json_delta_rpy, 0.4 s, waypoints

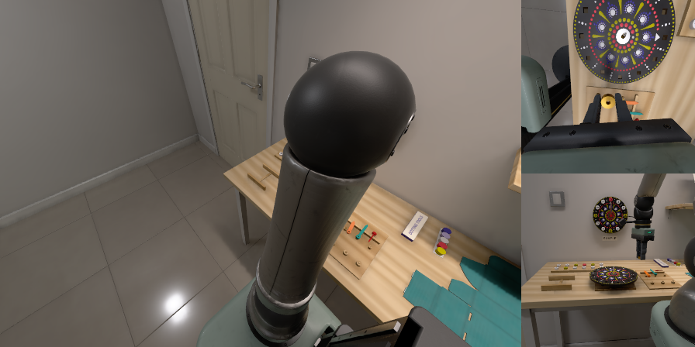R 97 -322 127, -1 1 -100, 20 -98 -2, 25. Base. Camera -7 97 672, 53 -46 -72, -66 -76 0

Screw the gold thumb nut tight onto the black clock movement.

{"arm": {"position": {"x": 46.3, "y": -7.6, "z": 0.7}, "rotation": {"roll": -0.5, "pitch": -0.8, "yaw": 30.7}, "grip": 0.00}}
